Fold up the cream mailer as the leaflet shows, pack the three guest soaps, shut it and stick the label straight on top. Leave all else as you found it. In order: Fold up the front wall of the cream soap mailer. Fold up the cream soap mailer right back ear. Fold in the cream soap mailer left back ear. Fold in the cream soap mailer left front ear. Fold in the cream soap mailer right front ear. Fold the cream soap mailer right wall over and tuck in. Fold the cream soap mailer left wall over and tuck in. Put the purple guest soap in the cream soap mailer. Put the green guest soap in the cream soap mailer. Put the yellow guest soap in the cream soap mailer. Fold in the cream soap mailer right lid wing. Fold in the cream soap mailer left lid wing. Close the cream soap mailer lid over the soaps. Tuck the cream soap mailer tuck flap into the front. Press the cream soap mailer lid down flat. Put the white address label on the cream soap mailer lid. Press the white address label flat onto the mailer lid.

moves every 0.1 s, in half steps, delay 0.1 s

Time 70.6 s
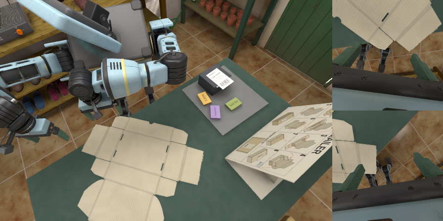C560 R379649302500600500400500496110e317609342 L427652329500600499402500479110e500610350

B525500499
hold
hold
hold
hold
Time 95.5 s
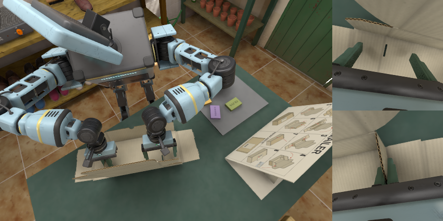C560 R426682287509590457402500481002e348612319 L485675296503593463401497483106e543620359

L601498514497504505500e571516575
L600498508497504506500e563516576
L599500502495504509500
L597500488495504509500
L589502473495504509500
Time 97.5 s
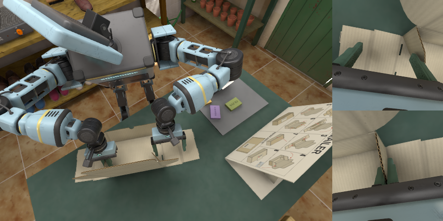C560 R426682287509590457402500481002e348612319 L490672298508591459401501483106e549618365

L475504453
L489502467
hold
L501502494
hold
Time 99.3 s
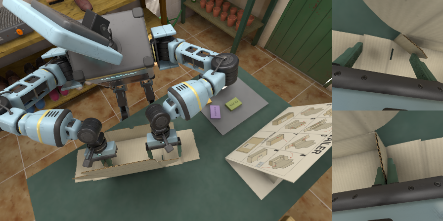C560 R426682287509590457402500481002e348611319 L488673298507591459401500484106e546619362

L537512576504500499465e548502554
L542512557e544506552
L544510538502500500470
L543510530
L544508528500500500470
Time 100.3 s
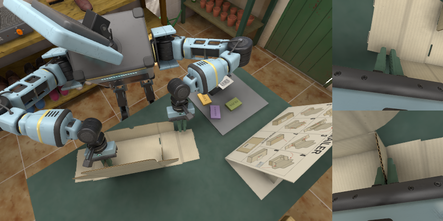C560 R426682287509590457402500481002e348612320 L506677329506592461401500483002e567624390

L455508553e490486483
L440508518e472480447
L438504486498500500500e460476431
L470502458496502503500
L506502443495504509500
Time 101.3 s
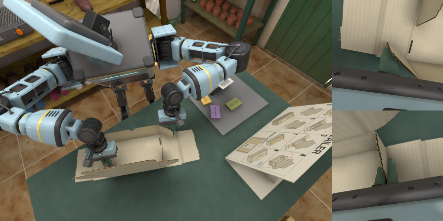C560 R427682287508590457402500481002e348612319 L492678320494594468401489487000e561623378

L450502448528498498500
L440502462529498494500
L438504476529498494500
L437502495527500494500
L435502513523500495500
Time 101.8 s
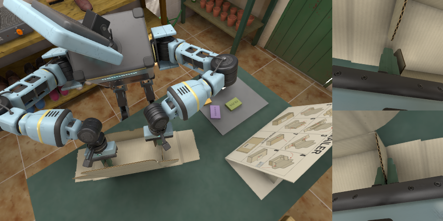C560 R427682287508590457402500481002e348612319 L479678312497600492401496483000e545620361

L444504534514500496500
L458504544e481486491
L478502529
L493502509
hold
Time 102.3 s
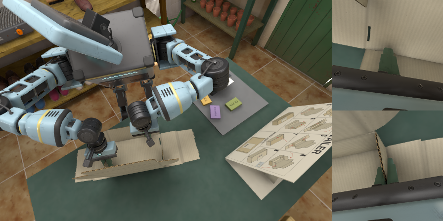C560 R427682287509590457402500481002e348611319 L467678320500600499401500483000e536617355

hold
hold
L528482470490500497500
L557458448477500495513
L567438460471500496500
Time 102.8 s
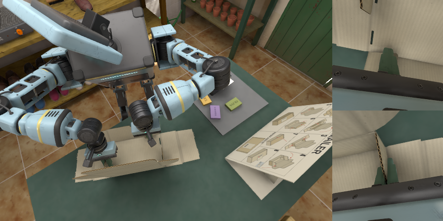C560 R427682287509590457402500481002e348611319 L471675317501600494401500483000e537616356

L561432485471500496531
L538430501471500494500e533462550
L516438510473500494528e518460540
L502466512475500495500
L499502510481500497511
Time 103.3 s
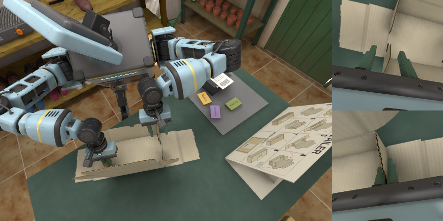C560 R427682287509590457402500481002e348612319 L481657316505594467401500484055e547608368

L501546506486498498500
L499580504490498497500
L498596502494500499500
L498594500494502499496e501540482
L502566498e500528488
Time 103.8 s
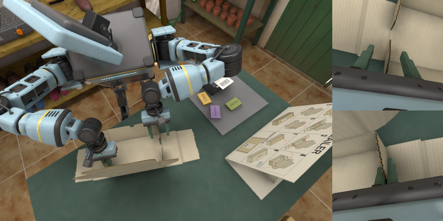C560 R427682287509590457402500481002e348612319 L481674318508590457401500483060e549613367

L501536492500500500488e499514492
L504516469
L507506447500500500488
L511502434
L511504434502500502492
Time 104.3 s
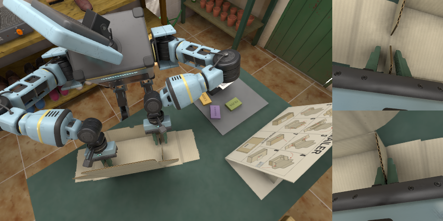C560 R427682287509590457402500481002e348611319 L482680310508589455401500483032e548618364

L510506442
R500540498510498503500 L508506454500500500494
R500522498521498505500 L504518473
R502504498529498506500e512500496 L500530488e495508495
R502502498527498504500 L501532492
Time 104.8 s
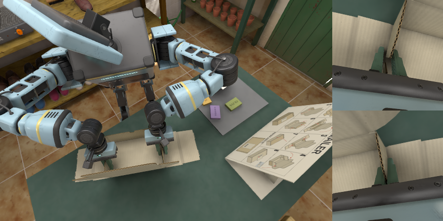C560 R427682287507592463402500481002e349611319 L484680301507589456401500483018e546620362

R504506499 L501532494500500500482
R504508499
hold
hold
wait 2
R502492498502498502522
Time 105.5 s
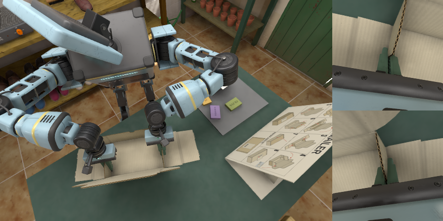C560 R426681287506595469402501481002e350611319 L484680301507589456401500484003e546619362

R506476501500498500528
R528468514490502497500
R550472525479508497500
R562484512484506498500 L501534496
R565494487e568490497
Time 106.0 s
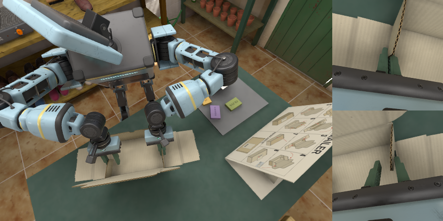C560 R435674291507591459401500484030e357606320 L483680301507589456401500484003e546619362

R558502464
R544502453
R524504466500500500500
R508504485
hold
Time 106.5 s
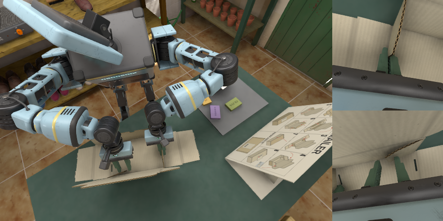C560 R445674284507591459401500484030e367607319 L483680301507589456401500484002e546619362

R498504502500500500494
R487506536502500500500
R469508571502500500493
R448510576504500501500
R432512562508500501496
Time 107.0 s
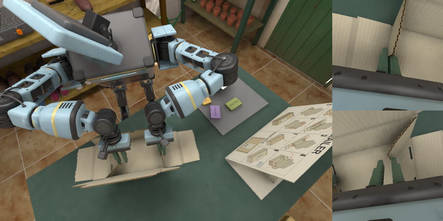C560 R440675295507591459401500484017e363606319 L483680301507589456401500484002e546619362

R416512536512500502500e419498513
R403510516515500504496
R398510506517500504500e395534517
R394512505517500504500e392542523
R396510506514500502500
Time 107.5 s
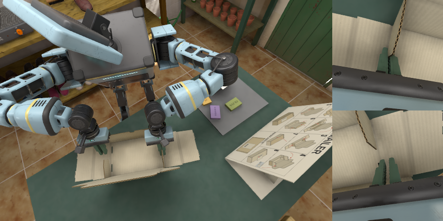C560 R415677303505595471401500484009e340608323 L483680301507589456401500484002e546619362

R403510517512500502491
R428510546510500503500e430526536
R458510573e455524524
R491510578502502502500e487512506
R518508568e519492489
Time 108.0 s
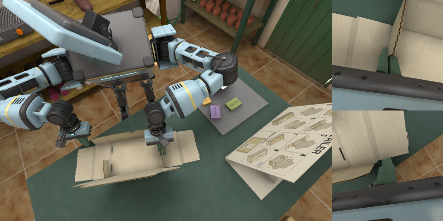C560 R396679316504597478401501484000e318616333 L483680301507589456401500484002e546619362

R548506540
R564504507
R542504470501498496500
R514502443503498492500
R504500439505498489500
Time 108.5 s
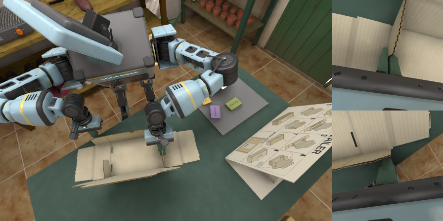C560 R406680318507598479401503484000e326616327 L483680301507589456401500484002e546619362

R512500444506496487500
R525502448511496488500e505508495
R537502448513498494500
R555502458512500502500
R566502469514502510500
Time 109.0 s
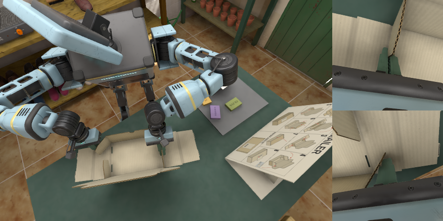C560 R412679306514598487402512483000e328618326 L483680301507589456401500484002e546619362

R569502484514502512500
R566502499514500512500
R563504517512500512500
R559502532510500513500
R542502543e552482497
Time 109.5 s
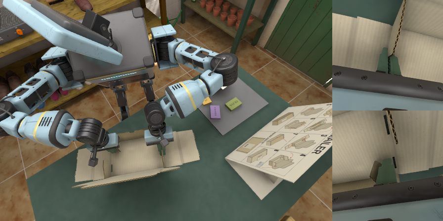C560 R430680306502600499401502484000e351617317 L483680301507589456401500484002e546619362

R526504545e526486500
R512502529
R505502509502500500500
hold
hold
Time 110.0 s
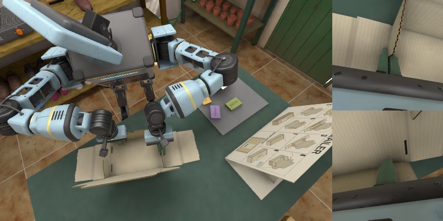C560 R435680314500600500401500484000e358614317 L483680301507589456401500484002e546619362

hold
R499502490
R481504462
R456504431
R434504430501500496500
R422502446501500492500e417514516
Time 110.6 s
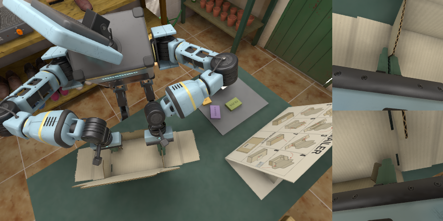C560 R426680304501600501401502484000e350617317 L483680301507589456401500484002e546619362

R414502462502500488500e403514526
R411500470504500483500e394520535
R410498474503500479500e391530543
R410498474503500477500e398528551
R412498474505500477500
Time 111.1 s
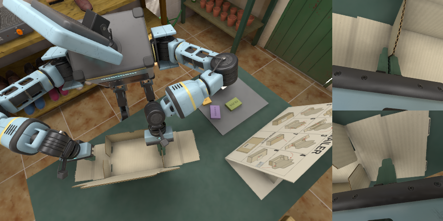C560 R402679296519598503403519485000e322623327 L483680301507589456401500484002e546619362

R412498474505500477500
R412498474505500477500
R418496477505500479500
R449498485502500488500
hold
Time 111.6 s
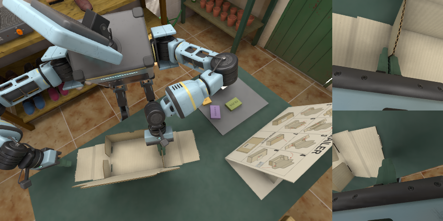C560 R381678291537593506408537486000e307630340 L483680301507589456401500484002e546619362

hold
hold
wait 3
R503502495
hold
hold
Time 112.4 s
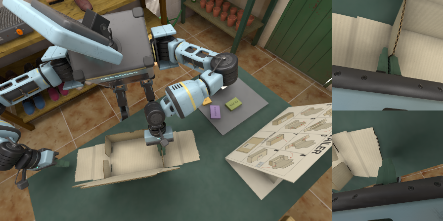C560 R381678291537593506408537485000e305631341 L483680301507589456401500484002e546619362

hold
R540482498497500508510
R577460499492500517516e552454456
R595448499489502522500
R591450497487502522511
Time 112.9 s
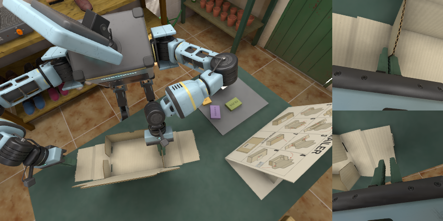C560 R394670291527596501405527484016e315623333 L483680301507589456401500484002e546619362

R591452497487502520500
R592456495489502520503
R597468486487502520500
R596484479485502520500e613458468
R581514473488502516500e596474477
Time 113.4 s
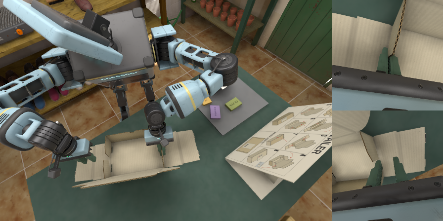C560 R416660290510599489402508484026e336613323 L483680301507589456401500484002e546619362

R557542472491502509492
R531562475495502505500
R516564482
R505542489
R501516494
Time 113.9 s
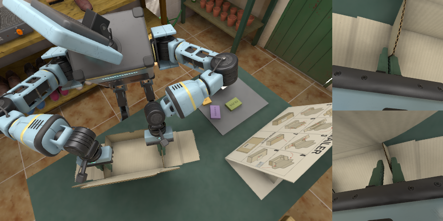C560 R427672285502599483401500485018e353613318 L483680301507589456401500484002e546619362

hold
R501502496500500500482
hold
hold
hold
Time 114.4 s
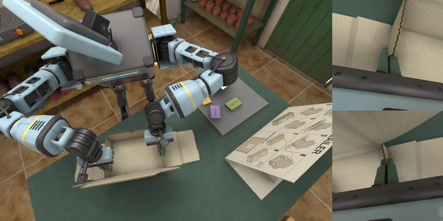C560 R427672285503599483401500485002e353614318 L483680301507589456401500484002e546619362

hold
hold
L503534495500498500511
hold
hold
hold
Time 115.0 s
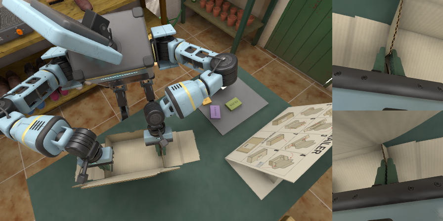C560 R427672285503599483401500484002e353614318 L482680301506589455401499484013e545619362

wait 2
R502504498498500500500
R502508502484500498500
R501510506473500496500
R503508504479500497500
R502504500494500499500
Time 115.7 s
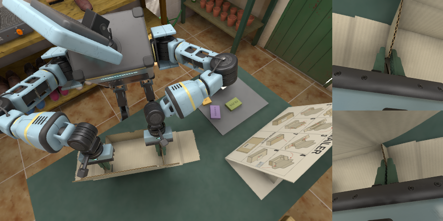C560 R427673286504596472401500485002e350613319 L482680301506589455401499484013e546619362

hold
hold
L510534499502500498487
hold
hold
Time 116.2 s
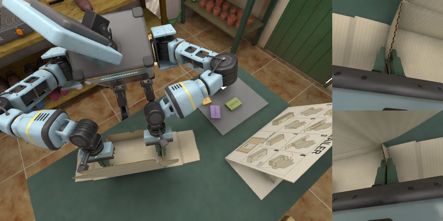C560 R427673286505595470401500484002e350612319 L483680301507589455401499484005e546619362

hold
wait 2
R504504497500500500520
hold
hold
R501502496
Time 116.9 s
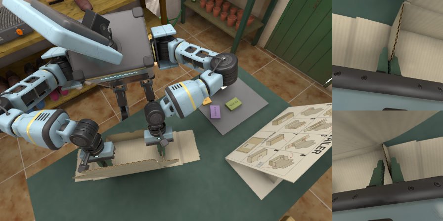C560 R427674287505595470401500485022e350612319 L483680301507589455401500484002e546619362

hold
hold
R498482502
R496444515e492466515
R479430521506498497494
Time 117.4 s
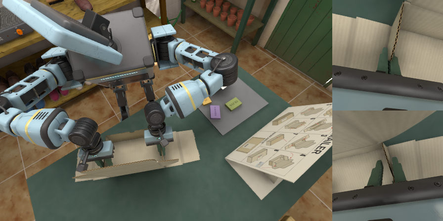C560 R427668288505595470401500485022e349609320 L483680301507589455401500484002e546619362

R446452520515496492500
R419482513524496487494
R408502509528496484500
R412518504526496484500
R415534498522496485500e416544536
